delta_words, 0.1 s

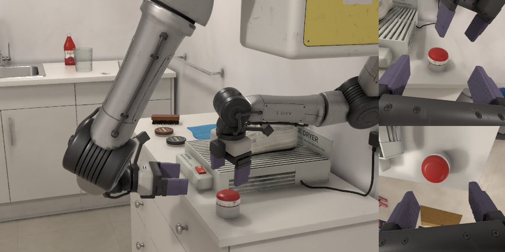R 101 428 1077, 1 98 20, 57 15 -81, 79. L -23 452 1084, 98 9 20, 20 0 -98, 94. Camera 562, 0 28 96, 100 -1 0

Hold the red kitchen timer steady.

R left 2 up 16 near 16 tipaway 5 tipright 1 open 14 L left 4 up 5 near 1 tipaway 0
